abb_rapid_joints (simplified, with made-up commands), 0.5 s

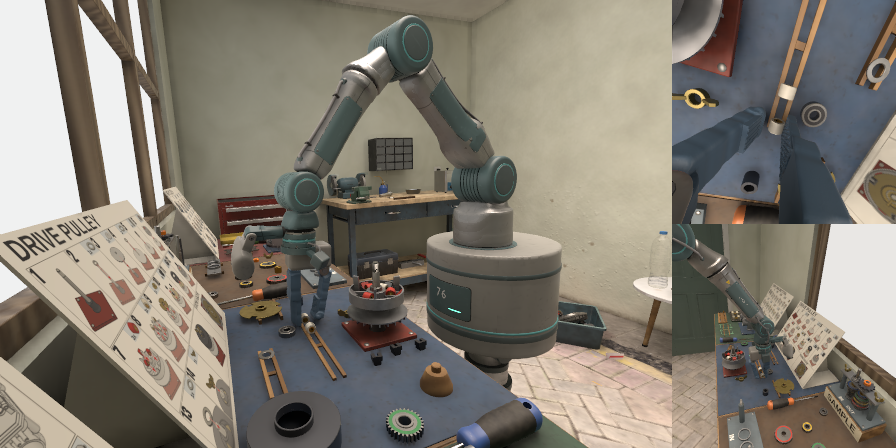R joints -3 39 104 -1 33 100, 590 29 17, 6 0 -100, 99 -10 6, 25. Torso joints 181. Base. Camera 789 606 300, -44 -88 -16, -89 46 -5
MoveAbsJ [-3.1,39.5,104.1,-0.7,32.9,99.6], v10, fine, tool0;
g_MoveTo 24.6;
Set_torso [180.9];
Set_base [0.0,0.0,0.0];

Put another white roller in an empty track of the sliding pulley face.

MoveAbsJ [-3.0,38.3,104.0,-0.6,34.2,99.5], v10, fine, tool0;
g_MoveTo 10.6;
Set_base [0.1,-0.1,0.0];
